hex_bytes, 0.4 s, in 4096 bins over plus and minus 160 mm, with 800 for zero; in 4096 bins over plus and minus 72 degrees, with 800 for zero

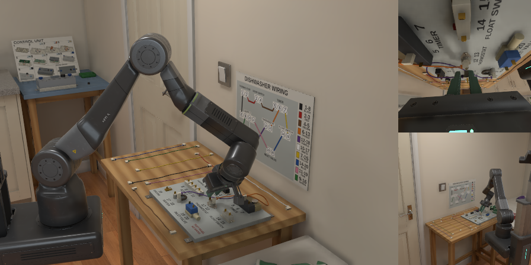R 35 662 1295, -30 74 61, -88 3 -47, 17. Base. Camera 723, 0 34 94, 100 1 0

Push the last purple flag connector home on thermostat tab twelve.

85480A85B7FE8027F8FFF800800800
